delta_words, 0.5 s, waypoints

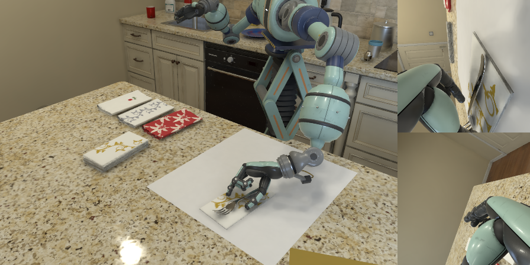R -44 275 1556, 3 -7 -100, -96 28 -5, 96, tips 15 -12 123, 21 106 124, 4 106 125, -13 107 122. L 100 616 726, -62 55 -57, 72 10 -69, 32, tips 15 -15 125, 15 -79 126, 7 -43 74, -10 -40 66. Camera 638, -1 49 87, 100 1 0

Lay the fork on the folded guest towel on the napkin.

R right 0 L right 10 up 67 away 21 tipaway 1 tipright 1 open 1t500501500i500500500m500500500r500500500
